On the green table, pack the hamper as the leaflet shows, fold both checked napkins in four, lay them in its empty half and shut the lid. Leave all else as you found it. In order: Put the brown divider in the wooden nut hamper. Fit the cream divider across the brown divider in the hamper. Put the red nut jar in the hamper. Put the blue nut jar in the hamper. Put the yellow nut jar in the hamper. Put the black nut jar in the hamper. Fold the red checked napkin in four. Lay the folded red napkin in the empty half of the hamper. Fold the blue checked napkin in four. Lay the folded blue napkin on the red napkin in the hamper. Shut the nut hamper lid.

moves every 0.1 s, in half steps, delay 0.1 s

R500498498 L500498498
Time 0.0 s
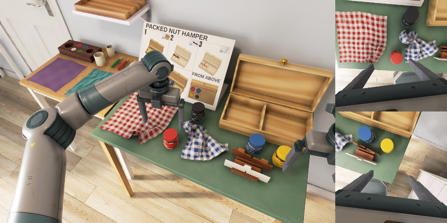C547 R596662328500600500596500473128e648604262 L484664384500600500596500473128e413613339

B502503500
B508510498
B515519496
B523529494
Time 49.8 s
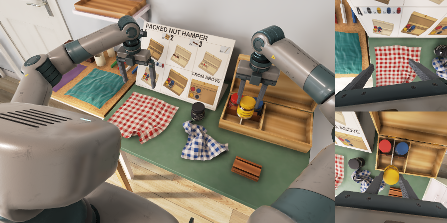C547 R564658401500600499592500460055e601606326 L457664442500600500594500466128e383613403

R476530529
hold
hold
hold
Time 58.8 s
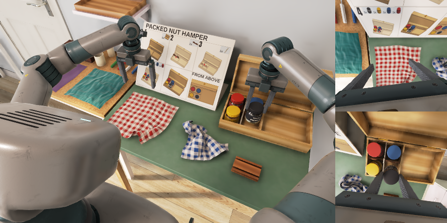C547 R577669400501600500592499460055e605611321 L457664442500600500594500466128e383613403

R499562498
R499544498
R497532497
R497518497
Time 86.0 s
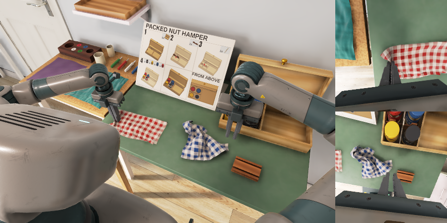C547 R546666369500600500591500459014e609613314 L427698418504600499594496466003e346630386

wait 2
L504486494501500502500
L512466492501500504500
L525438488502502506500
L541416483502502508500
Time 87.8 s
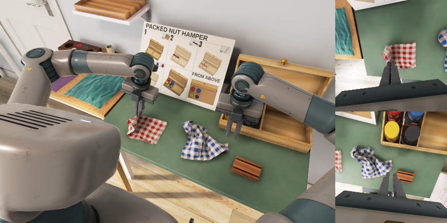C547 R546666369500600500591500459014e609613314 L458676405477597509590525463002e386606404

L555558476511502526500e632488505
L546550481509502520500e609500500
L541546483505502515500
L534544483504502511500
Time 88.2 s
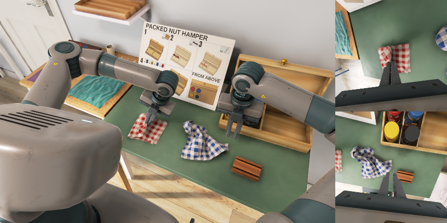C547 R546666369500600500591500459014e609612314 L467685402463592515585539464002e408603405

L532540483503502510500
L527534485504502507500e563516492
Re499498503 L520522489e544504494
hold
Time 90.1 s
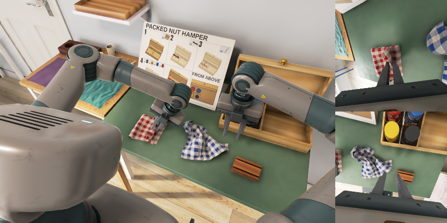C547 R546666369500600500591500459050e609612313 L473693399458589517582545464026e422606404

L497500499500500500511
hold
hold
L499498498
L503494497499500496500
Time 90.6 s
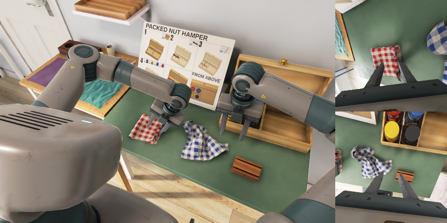C547 R546666369500600500591500459056e609612313 L472693399458589517582545464052e421606404

L507488496496500489500
R484500503 L515478493491500478500
R466504511 L520468489488500468500
R432510524 L520442489487500466500
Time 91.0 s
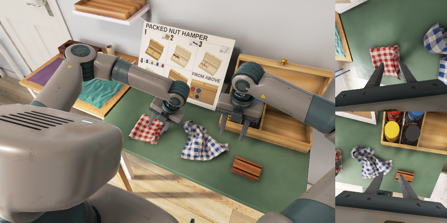C547 R546667369500600500591500459056e609612314 L474691399464592514584539463052e419606404

R404516535499500498500 L515414493489500472500
R380522545 L489398504492500482500
R367524550499498498500 L452398515494500487500e415442496
R361526551499498498500 L413420530497500490500
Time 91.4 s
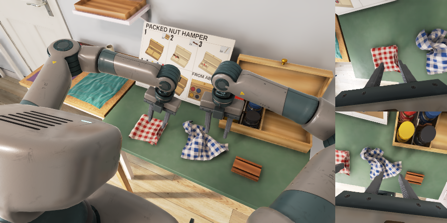C547 R531669375501600499591499459056e601614325 L476678398478597509589524461052e409601405

R357526553 L383448542497500490500
R357526553501498497500 L366474548495500491500
R358526555501498497500 L359486552495500491500
R360526554501498497500 L359488552495500491500
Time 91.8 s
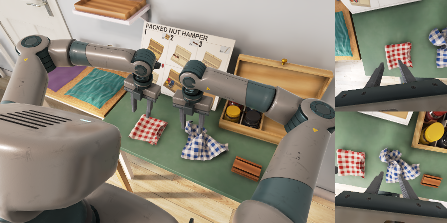C547 R509674383502600499592498460056e584616342 L458670405483598507590518460052e388595403

R360526554501498497500 L359490552497500490500e345508451
R359526552499498498500 L359490552497500490500e351508443
R359526552 L359490552497500490500e362508438
R361526551501498497500 L359488550498500492500
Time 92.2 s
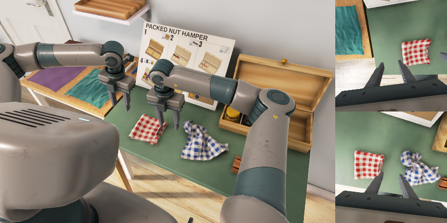C547 R487678392504600498592496461056e563618355 L436669414489599504591512460052e363597396

R361526551 L359488552498500492500
R365526550 L359488552498500492500
R373524548502498499500 L359488552497500490500
R395518540 L364490548495500491500
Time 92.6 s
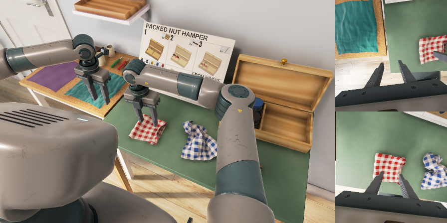C547 R465683401505600498592494462056e540619362 L413667422494600502591506460052e343599385

R419514530 L370490546498500492500e430512441
R452508520 L393490539498500494500e449504453
L419492528499500496500
L451494518
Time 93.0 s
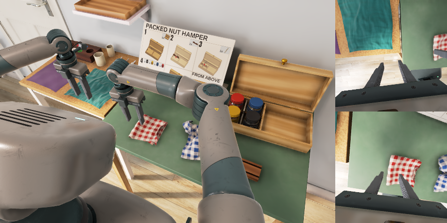C547 R452685406506600498593494463056e523619365 L394666430499600500591501459052e330601375

R499498498500500500500
hold
L497496499
hold
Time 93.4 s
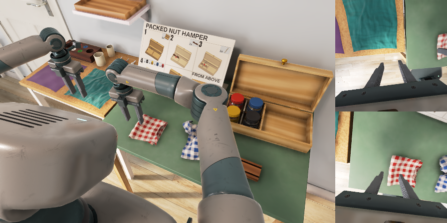C547 R452685406506600498593494463056e522619365 L389666432500600500591500459052e328601373

hold
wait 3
L503498497
L505498496
hold
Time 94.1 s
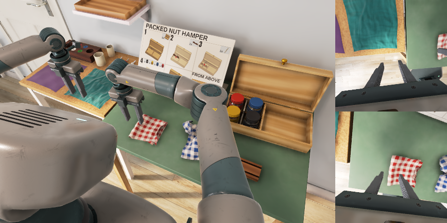C547 R452685406506600498593494463056e522619365 L389666432500600500591500460052e328601373

hold
hold
R504514492500502500500
R508532487
R508554485502504499500
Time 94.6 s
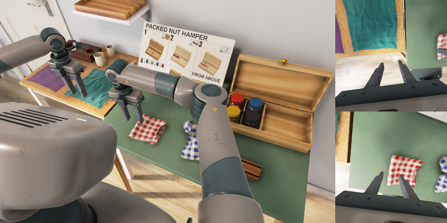C547 R452686406506600498592494462056e522620365 L389666431500600500591500459052e328601373

R506562487 L501496497
R504556492
R503544495
hold
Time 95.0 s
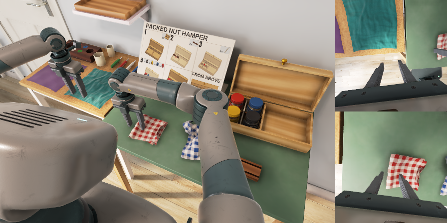C547 R452695404506600498592494461056e523625364 L389666431500600500591500459052e328601373

R501512497
hold
hold
hold
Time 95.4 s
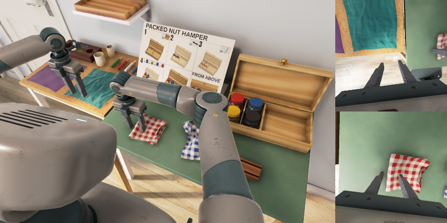C547 R453697404506600498592494461056e523626364 L389666431500600500591500459052e328601373

R501506497500500500460
R501506497499500498460 L501498497
R503506495499500498460
R503506495500500500492
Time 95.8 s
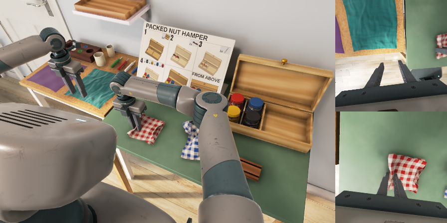C547 R452697404505600498592494461006e523626364 L389666431500600500591500459052e328601373

R503504495500500500495
R503500495
R507486496
R513464494
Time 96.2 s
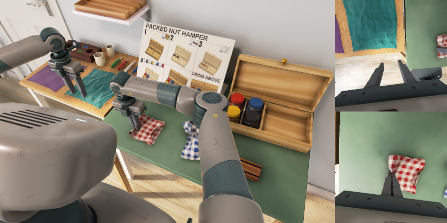C547 R452697404506600498592494461003e523626364 L389666431500600500591500459052e328601373

R525436492
R539414490
R556402484497500499500e549454501
R570394482497500497500
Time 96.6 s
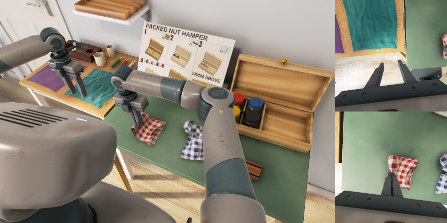C547 R456688403506600499592494461003e527622364 L389666431500600500591500459052e328601373

R579392478e564430496
R586390478499500496500e571410492 Le503500503
R587390478499500496500e570406488
R587390476496500495500e569392480
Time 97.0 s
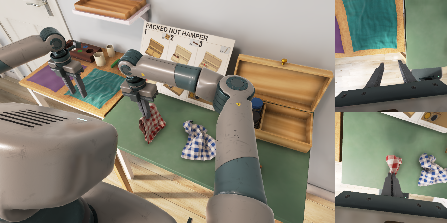C547 R469672400507600498592493461003e538612363 L389666431500600500591500459052e328601373

R591392475e566400476
R595400475e573396466
R606410472497500497500e579408459
R618424470497502497500e588424453
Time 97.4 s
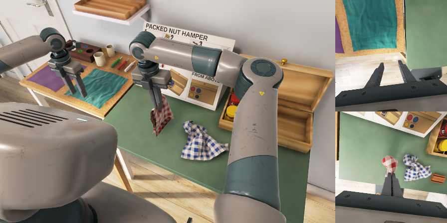C547 R483655397509600497592491461003e550595360 L389666431500600500591500459052e328601373

R632444466498502494500
R642464464
R648480463496500495500e608466431
R651490461496500495500e606468426
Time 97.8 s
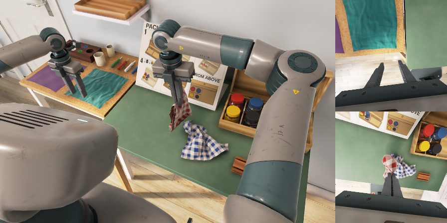C547 R503647392511599496591488460003e566585351 L389666431500600500591500459052e328601373

R651494461
R651496459498500494500
R651498461
R653498461498500494500
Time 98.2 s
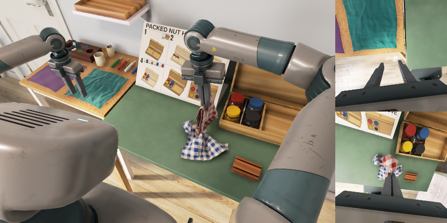C547 R527646387513599495591486461003e583582339 L389666431500600500591500459052e328601373

R653498461
R653498461496502495500e579510413
R651498461e573512413
R651498461498502494500e566512413
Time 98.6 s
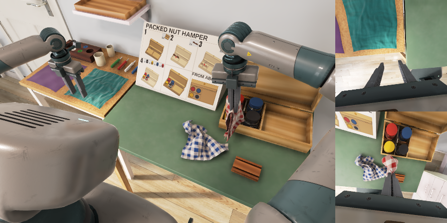C547 R551646381515599494590484461003e598584325 L390666431500600500591500459052e328601373

R652498463e562516413
R653500467498500494500e553512418
R655500473
R654502483498500494500
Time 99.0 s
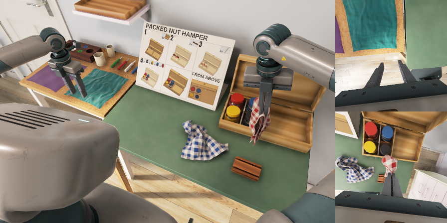C547 R575646376517598493590482460003e608586311 L390666431500600500591500459052e328601373

R654504496498500494500
R654506509
R653506524498500494500
R648508536
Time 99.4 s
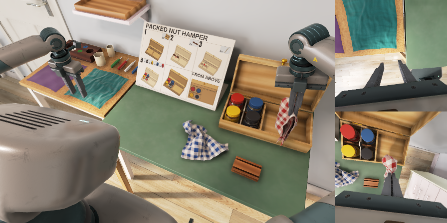C547 R599647376518598491590480461003e614588301 L390666431500600500591500459052e328601373

R641508547500500494500
R628510551500500494500
R603508544500500494500
R574506535
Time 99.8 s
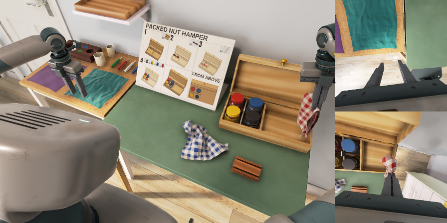C547 R621649383520598490589478460003e613590303 L390666431500600500591500459052e328601373

R545502521
hold
R506498504501500497500
hold
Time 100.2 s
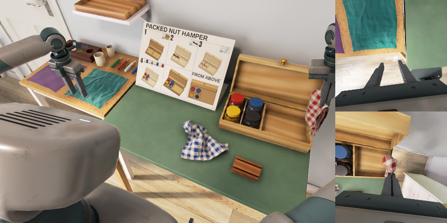C547 R629649386521597490589476461003e611591307 L390666431500600500591500459052e328601373

hold
hold
hold
hold
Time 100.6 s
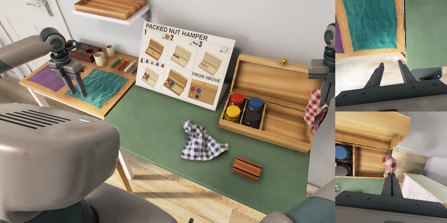C547 R629649387522597490589476460003e611591308 L390666431500600500591500459052e328601373

hold
R497498499
hold
hold
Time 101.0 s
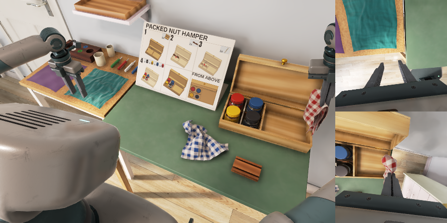C547 R628649387522597490589476460003e611591308 L390666431500600500591500459052e328601373

hold
hold
R499514498499500496500
R496530499498500492500e495506510
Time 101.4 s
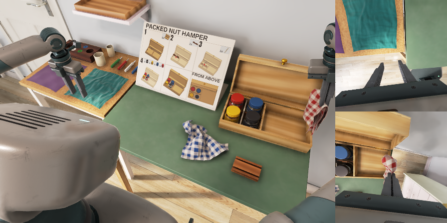C547 R628649387522597490589476460003e611591308 L390666431500600500591500459052e328601373

R488554502496500489500
R479568507494500487500
R464576514494500487500
R454574519494500489500
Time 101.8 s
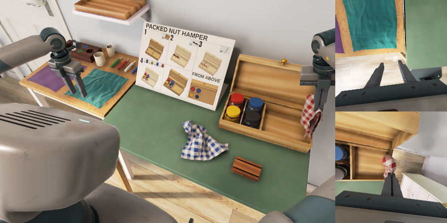C547 R626658387527595488587470461003e610593309 L390666431500600500591500459052e328601373

R442572523497500490500
R440570524497500490500
R438570524498500492500
R440572524498500492500
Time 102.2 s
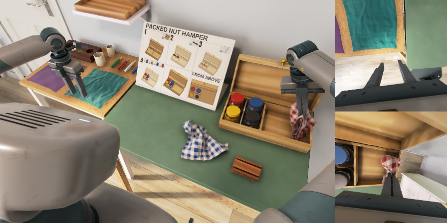C547 R618669391533593486585464462003e607597316 L390666431500600500591500459052e328601373

R440572524498500494500
R444574522498500494500
R450570521
R455566517499500496500
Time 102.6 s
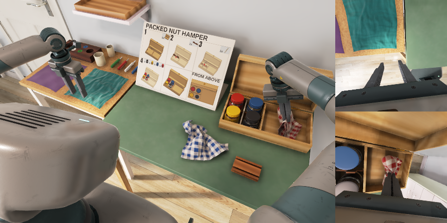C547 R609681395536592484584461462003e603603323 L390666431500600500591500459052e328601373

R464556514
R474546511
R485530505
hold
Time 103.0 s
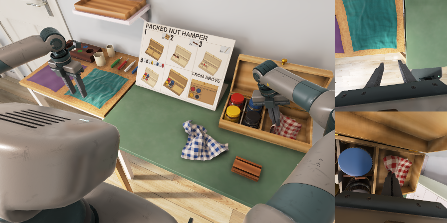C547 R603690398537591483583459462003e599608328 L389666431500600500591500459052e328601373

hold
hold
hold
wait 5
R501498497500500500522
